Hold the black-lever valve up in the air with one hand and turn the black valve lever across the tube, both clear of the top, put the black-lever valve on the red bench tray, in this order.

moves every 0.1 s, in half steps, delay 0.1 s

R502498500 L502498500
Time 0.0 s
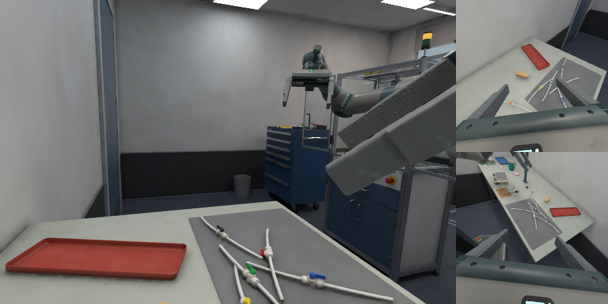C509 R564494459473567431406496534128e640489554 L528511307435565540543488589128e624518236

B503496500
B511487500
B521474500
B529464500
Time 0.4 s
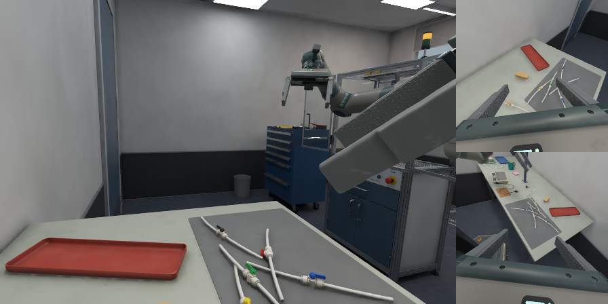C509 R562493461472567431406496534128e638489556 L526511309435564540543487589128e622518238

B534458500
B534458500
B529464500
B520474500
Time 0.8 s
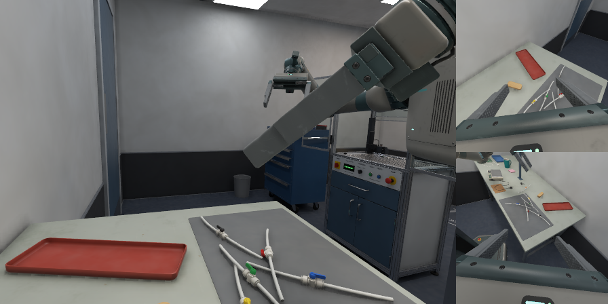C509 R549495482473567430406497534128e627489574 L513511330435565540543488589128e611518256

B510487500
hold
hold
hold
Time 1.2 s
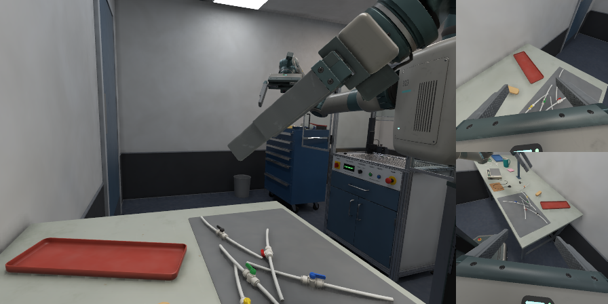C509 R547494486473567431406496534128e622489581 L511511334435565540543488589128e607518263

hold
hold
hold
hold
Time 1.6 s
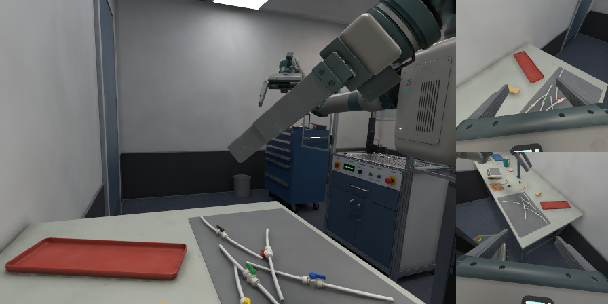C509 R546494486473567431406497534128e622489581 L510511334435565540543488589128e606518263

hold
hold
hold
hold
R480514487500494504460 L501504528496500494460
